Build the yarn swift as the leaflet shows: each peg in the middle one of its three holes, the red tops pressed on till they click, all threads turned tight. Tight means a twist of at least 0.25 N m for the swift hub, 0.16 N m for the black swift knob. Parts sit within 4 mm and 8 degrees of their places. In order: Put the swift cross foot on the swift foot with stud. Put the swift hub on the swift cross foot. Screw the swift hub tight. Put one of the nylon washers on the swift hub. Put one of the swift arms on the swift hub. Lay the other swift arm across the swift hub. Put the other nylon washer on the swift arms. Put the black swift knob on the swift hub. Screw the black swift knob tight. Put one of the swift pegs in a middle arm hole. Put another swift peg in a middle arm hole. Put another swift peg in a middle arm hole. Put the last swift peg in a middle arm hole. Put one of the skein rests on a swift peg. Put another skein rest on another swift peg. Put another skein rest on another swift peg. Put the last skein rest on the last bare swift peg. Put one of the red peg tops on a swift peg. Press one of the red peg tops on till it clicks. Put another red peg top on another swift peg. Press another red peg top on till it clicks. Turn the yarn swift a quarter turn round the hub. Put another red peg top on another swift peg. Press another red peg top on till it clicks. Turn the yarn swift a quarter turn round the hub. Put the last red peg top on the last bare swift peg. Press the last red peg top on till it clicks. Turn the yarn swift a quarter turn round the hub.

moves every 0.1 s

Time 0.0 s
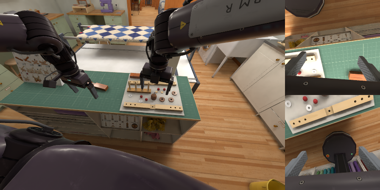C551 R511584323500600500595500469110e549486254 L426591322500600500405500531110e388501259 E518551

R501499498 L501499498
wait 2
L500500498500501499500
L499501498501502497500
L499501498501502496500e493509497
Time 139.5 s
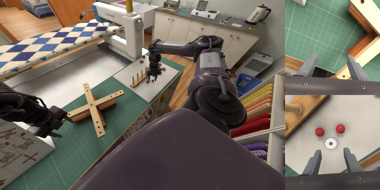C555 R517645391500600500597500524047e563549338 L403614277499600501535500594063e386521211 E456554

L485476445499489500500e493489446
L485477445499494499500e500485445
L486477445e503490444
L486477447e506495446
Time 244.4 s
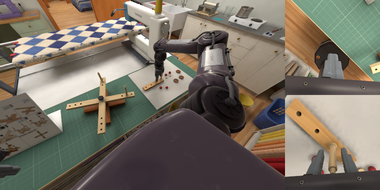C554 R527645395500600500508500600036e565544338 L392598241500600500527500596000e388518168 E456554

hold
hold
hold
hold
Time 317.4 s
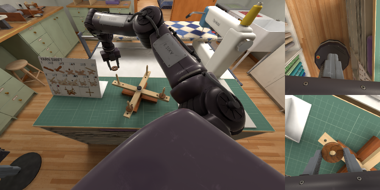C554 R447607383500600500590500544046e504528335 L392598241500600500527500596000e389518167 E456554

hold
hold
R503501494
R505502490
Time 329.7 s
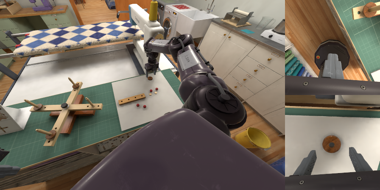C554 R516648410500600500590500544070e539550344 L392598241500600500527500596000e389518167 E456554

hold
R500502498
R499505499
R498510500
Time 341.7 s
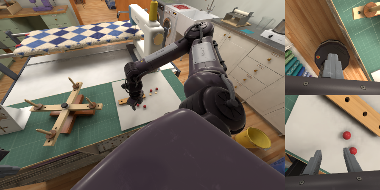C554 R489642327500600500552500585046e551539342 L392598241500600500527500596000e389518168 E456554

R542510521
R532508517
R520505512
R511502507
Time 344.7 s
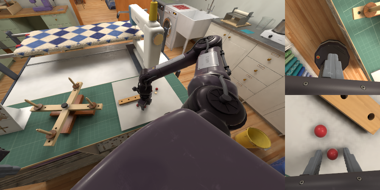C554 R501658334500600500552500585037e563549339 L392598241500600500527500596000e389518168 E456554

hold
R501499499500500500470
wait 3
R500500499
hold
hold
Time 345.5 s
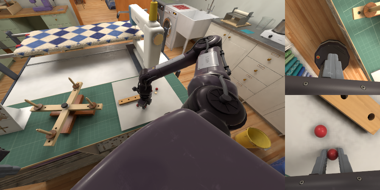C554 R501658334500600500552500585022e563549339 L392598241500600500527500596000e389518168 E456554

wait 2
R501496499
R500491499
R495484499
R489478498
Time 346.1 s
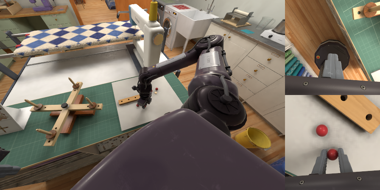C554 R500654334500600500552500585022e564548339 L392598241500600500527500596000e388518168 E456554

R477474497
R466471496
R456470496
R451470495500499500500
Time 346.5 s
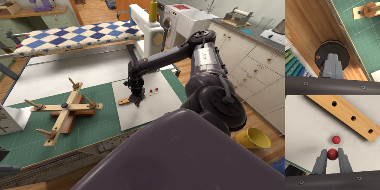C554 R486642333500600500552500585022e553544342 L392598241500600500527500596000e388518168 E456554

R449470494e449483507
R449470494e446476502
R449470495500499500500e448469497
R449470495e449471492
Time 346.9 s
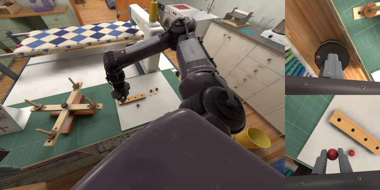C554 R463629330501600500551500586022e531534343 L392598241500600500527500596000e389518168 E456554

R449469495500499501500e451472487
R450470495e454477484
R450470495e453484481
R449471494500499500500e454482476
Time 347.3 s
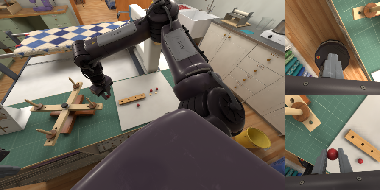C554 R441616328500600500550500586022e511524337 L392598241500600500527500596000e389518168 E456554

R449474495e452484471
R451479496501499501500e454492470
R457487496
R466493497
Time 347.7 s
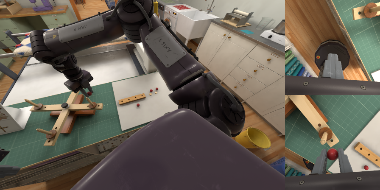C554 R419607326500600500549500587022e492519324 L392598241500600500527500596000e389518168 E456554

R479497498
R489499499
R497500500
R501500500
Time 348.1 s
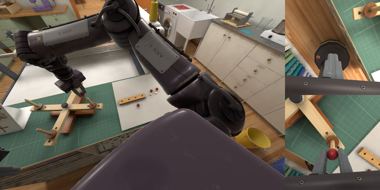C554 R412606326500600500549500587022e486521319 L393598241500600500527500596000e389518168 E456554

hold
hold
hold
hold
R503500500
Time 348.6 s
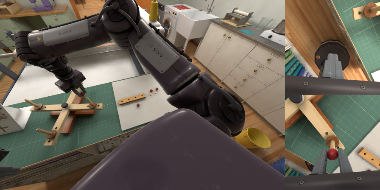C554 R412606326500600500549500587022e486521319 L392598241500600500527500596000e389518168 E456554

R504500501
hold
hold
hold
R504501498
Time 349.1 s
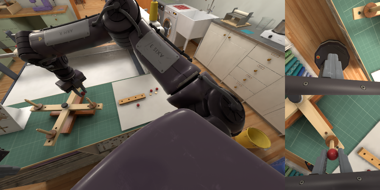C554 R412607326500600500549500587022e486521320 L392598241500600500527500596000e389518168 E456554

R507504496500500499500
R508506495
R507507495
R505506496499500500500
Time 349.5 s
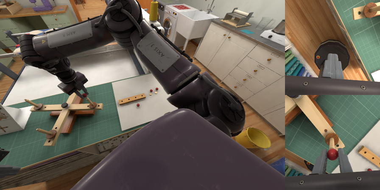C554 R414609324501600500549499587022e487521321 L392598241500600500527500596000e389518168 E456554

R503504498
hold
hold
hold
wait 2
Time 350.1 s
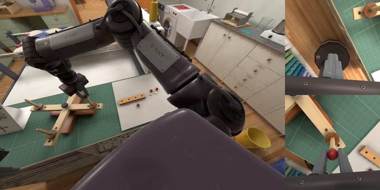C554 R415610324501600500549500587022e487522322 L392598241500600500527500596000e389518168 E456554

hold
R503500500
R503501500
R502503500500500501500
R502505500
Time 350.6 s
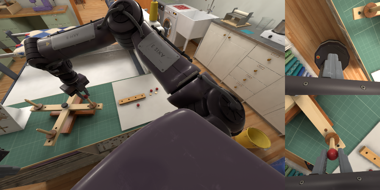C554 R415611324500600500549500587022e488522322 L392598241500600500527500596000e389518168 E456554

R502506500
R502505499
hold
hold
hold
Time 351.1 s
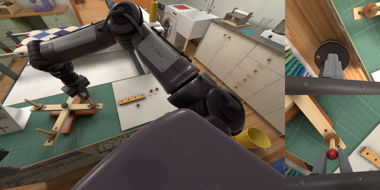C554 R415613324500600500549500587022e488524323 L392598241500600500527500596000e389518168 E456554

R502499500500500500520
hold
hold
hold
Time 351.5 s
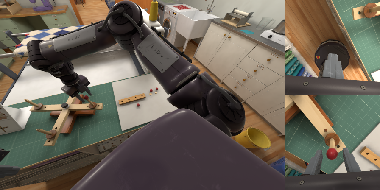C554 R415613324500600500549500587042e488524323 L392598241500600500527500596000e389518168 E456554

hold
hold
R501504500
R502511500
R502520500
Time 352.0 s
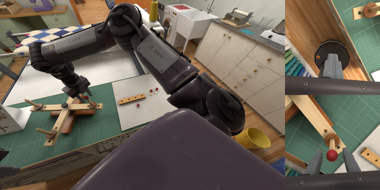C554 R415616324501600500549500587042e487525323 L392598241500600500527500596000e389518168 E456554

R502528500e494514500
R502530500501500501500
R502525500
R502519500
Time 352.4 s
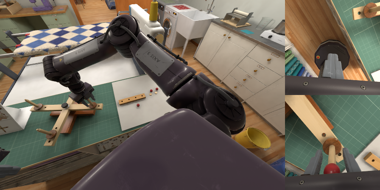C554 R415628324500600500549500587042e486531324 L392598241500600500527500596000e389518168 E456554

R502514499
R502511500
R502511500
R502510500
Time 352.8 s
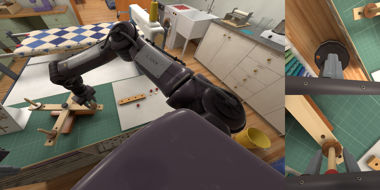C554 R415633324499600501549500587042e485534324 L392598241500600500527500596000e389518168 E456554

R502511499
R502511500
R502510500
hold
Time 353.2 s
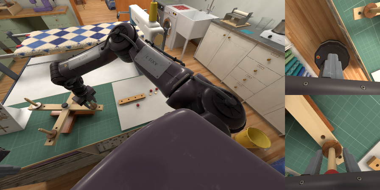C554 R414634325499600501549500587042e484535325 L392598241500600500527500596000e388518169 E456554

hold
R503506500
R503501500
R503494499
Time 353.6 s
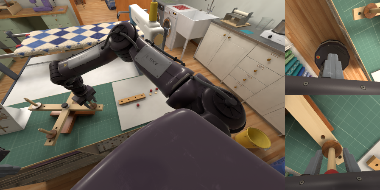C554 R415633324499600501549500587042e485535324 L392598241500600500527500596000e389518168 E456554

R503485499
R502474499e501485497
R502468499e502481496
R503467499
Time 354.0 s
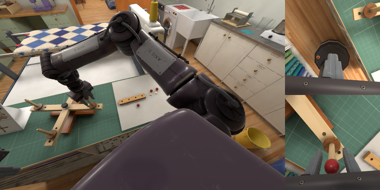C554 R415620324500600501549500587042e487527324 L393598241500600500527500596000e389518168 E456554

R502469499
R501478500
R501488501
R501494501
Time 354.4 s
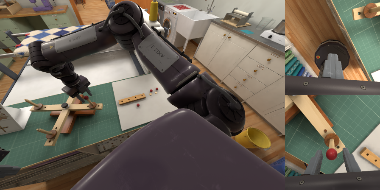C554 R415614324500600501549500587042e488524323 L392598241500600500527500596000e389518168 E456554

R502498499
hold
R502500500500500500460
R502500500500500500460
R502500500500500500460
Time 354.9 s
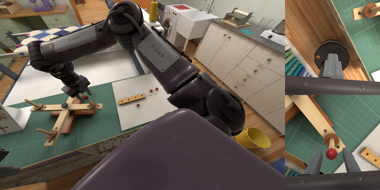C554 R415614324500600501549500587042e488524323 L392598241500600500527500596000e389518168 E456554

hold
hold
R502499499500500500473
hold
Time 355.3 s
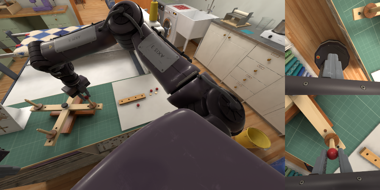C554 R415614324500600501549499587022e488524323 L392598241500600500527500596000e389518168 E456554

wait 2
R502498500
R502496500
R502495500
R502495500
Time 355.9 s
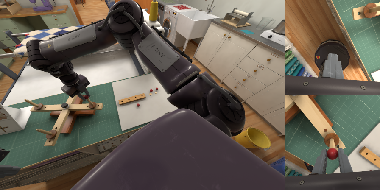C554 R415612324500600501549500587022e488523323 L392598241500600500527500596000e389518168 E456554

hold
hold
hold
R502500500
R502502500
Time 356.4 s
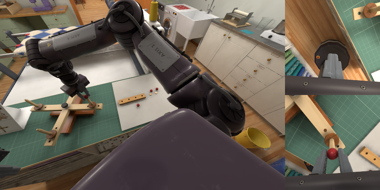C554 R415612324500600501549500587022e488523323 L392598241500600500527500596000e389518168 E456554

R502504500
R501504500
R501503499
R502502499500500500524
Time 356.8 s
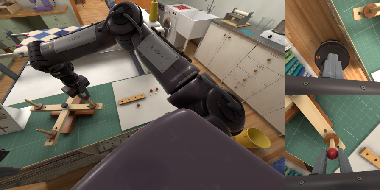C554 R415614324500600501549499587022e488524323 L392598241500600500527500596000e389518168 E456554

hold
hold
R502500500
hold
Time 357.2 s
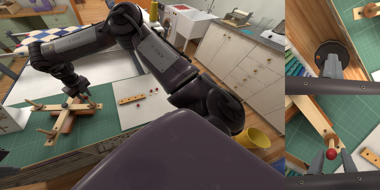C554 R415614324500600501549499587047e488524323 L392598241500600500527500596000e389518168 E456554

hold
hold
hold
R502494499
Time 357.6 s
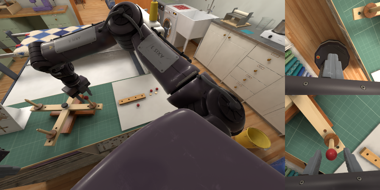C554 R415614324500600501549499587046e488524323 L392598241500600500527500596000e389518168 E456554

R503489500
R507483502500499500500
R513480505500497500500
R524482511500494501500e521484509
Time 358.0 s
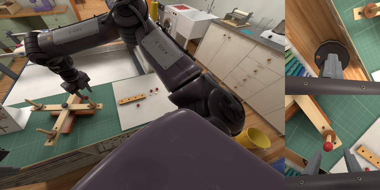C554 R419607325500600501546499589046e491520324 L393598241500600500527500596000e390518168 E456554

R535490515499490500500
R544500520499488500500
R549510522500486500500
R551515523500486500500
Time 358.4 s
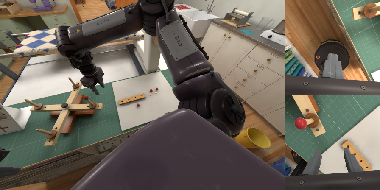C554 R437608334499600500528500596046e507517332 L392598241500600500527500596000e389518168 E456554

R550518522500486500500e539503515
R549519522500486499500e537503511
R550519522500485499500e537504509
R550519521500485500500e541514511
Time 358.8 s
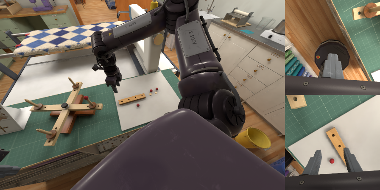C554 R459617344500600500506500600046e526518338 L392598241500600500527500596000e389518168 E456554

R549518522500486500500e542519510
R550519522500486500500e542524507
R550519522501486500500
R549519522501486500500
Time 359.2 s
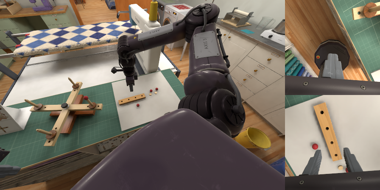C554 R480626354499600500485500599046e546527341 L392598241500600500527500596000e389518167 E456554

R548518521500486499500e537521497
R549518521500486499500e535525495
R549519522500485500500e534523492
R549519522501485500500e531521490
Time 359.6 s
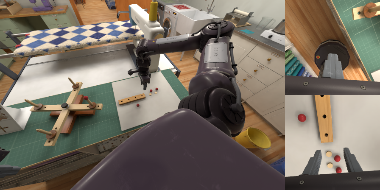C554 R501634365500600500463500593046e563537338 L392598241500600500527500596000e389518168 E456554

R549519521501486500500e527519489
R548518521500486500500e523516489
R545517520501486500500e520513489
R538514517501488500500
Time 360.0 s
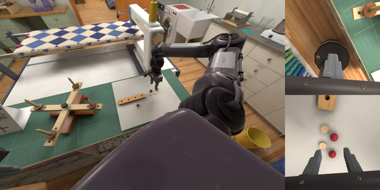C554 R521642374500600500445500583046e575544333 L392598241500600500527500596000e388518168 E456554

R530511513500491500500
R519507508500494500500
R511503503501497499500
R505500501
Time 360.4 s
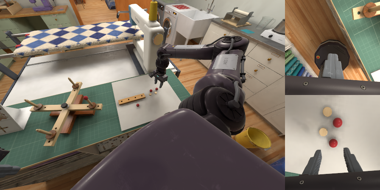C554 R529645377500600500438500579046e578546330 L392598241500600500527500596000e388518168 E456554

R501499499
hold
hold
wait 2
R499498498
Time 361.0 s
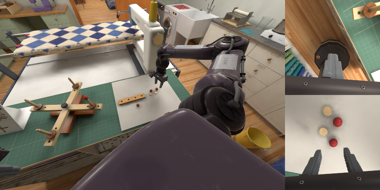C554 R529645377500600500439500579046e578546331 L392598241500600500527500596000e388518168 E456554

R498498498
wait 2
R500499498
hold
R500500498
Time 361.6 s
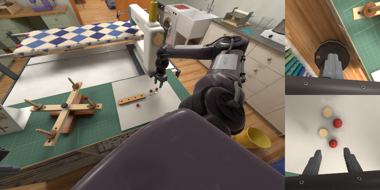C554 R528645377500600500439500579046e578546331 L392598241500600500527500596000e388518168 E456554

R500504499
R499510499
R498518499500500501500
R498521498e491506506
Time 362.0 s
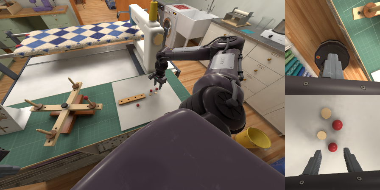C554 R528651377500600500439500579046e576546332 L392598241500600500527500596000e388518168 E456554

R499520498e492507506
R499515499e492505505
R499508499e494503502
R500504499
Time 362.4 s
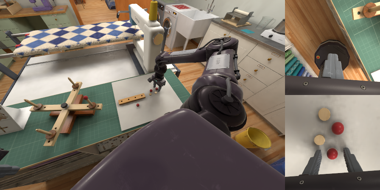C554 R527657377499600500439500579046e574548333 L392597241500600500527500596000e389518168 E456554

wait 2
R500498498500500500460
R500499498500500500460
R500499499500500500460
hold
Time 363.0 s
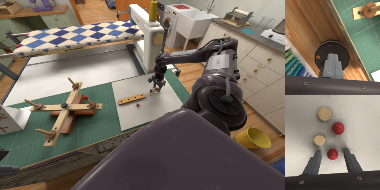C554 R527657377499600500439500579043e574548333 L392598241500600500527500596000e388518168 E456554

hold
R500499499500500500465
hold
hold
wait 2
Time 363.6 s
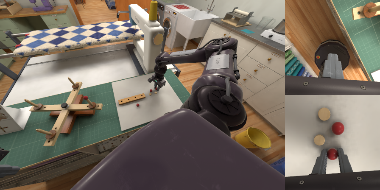C554 R527657377499600500439500579022e574548333 L392598241500600500527500596000e388518168 E456554

R500495499
R500491498
R498486497
R495482496
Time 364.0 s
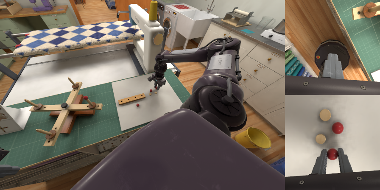C554 R527653377499600500438500579022e575548333 L392598241500600500527500596000e388518168 E456554

R486478491
R477477486
R467478481
R460480477
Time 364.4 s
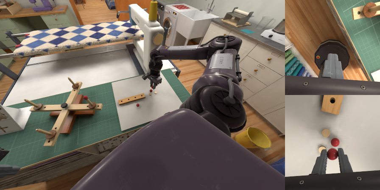C554 R515644370499600500439500579022e574547333 L392598241500600500527500596000e388518168 E456554

R456480475
R455481474500499500500
R456481474e472490513
R456482474
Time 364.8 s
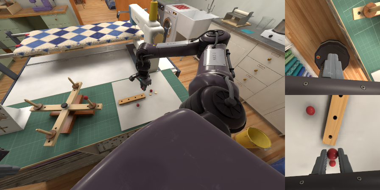C554 R496636359499600501438499578022e565544338 L392598241500600500527500596000e389518168 E456554

R456481474
R456482473e460486511
R456482474500499500500e457478508
R458482477e459478505
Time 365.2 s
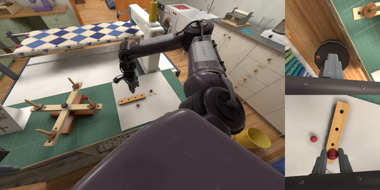C554 R476628348500600501437499578022e548537343 L392598241500600500527500596000e389518168 E456554

R466485480e464485502
R473488483e470487500
R483492489e479489499
R491495495e488493499
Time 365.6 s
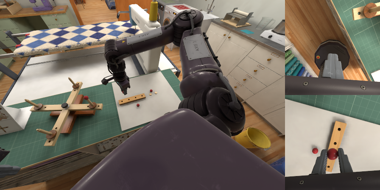C554 R466624343500600500437500578022e536531343 L392598241500600500527500596000e389518168 E456554

R497498498e494496499
hold
hold
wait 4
R502500500
